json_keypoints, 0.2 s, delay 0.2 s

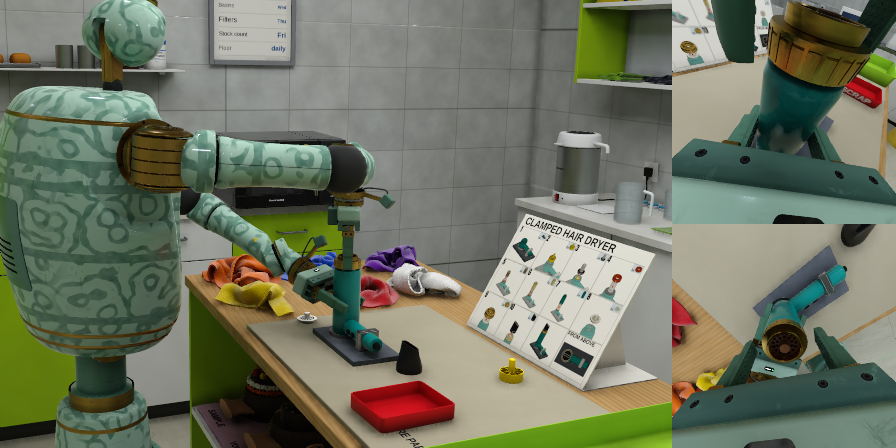R 517 -96 194, -1 -1 -100, -54 -84 1, 81. L 521 -107 95, 38 -86 -35, -91 -41 1, 60. Base. Camera -486 -1582 647, 54 82 -21, 84 -54 3
{"right": {"points": [517.6, -95.0, 313.6, 544.2, -54.1, 193.0, 489.5, -138.6, 194.3]}, "left": {"points": [474.9, -4.4, 136.9, 484.8, -123.6, 95.8, 557.3, -90.6, 94.7]}, "base": [0.0, 0.0, 0.000]}

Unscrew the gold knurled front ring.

{"right": {"points": [516.0, -94.4, 313.3, 533.2, -70.5, 193.0, 499.1, -121.7, 193.6]}, "left": {"points": [474.5, -4.0, 137.4, 490.9, -120.2, 96.3, 550.4, -93.1, 95.5]}, "base": [-0.1, -0.1, 0.000]}
